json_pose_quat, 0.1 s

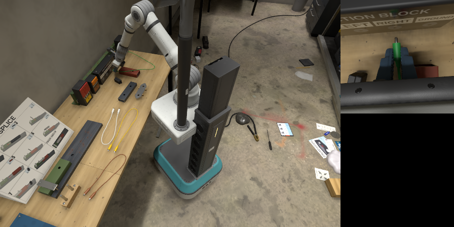R 649 195 43, 37 27 -89, 59 -80 0, 11. Base. Camera -565 578 985, 51 -37 -77, -60 -80 -2
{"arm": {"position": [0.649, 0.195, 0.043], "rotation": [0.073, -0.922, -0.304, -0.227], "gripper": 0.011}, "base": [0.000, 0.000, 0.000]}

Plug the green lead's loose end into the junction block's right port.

{"arm": {"position": [0.655, 0.200, 0.043], "rotation": [0.072, -0.922, -0.304, -0.227], "gripper": 0.000}}
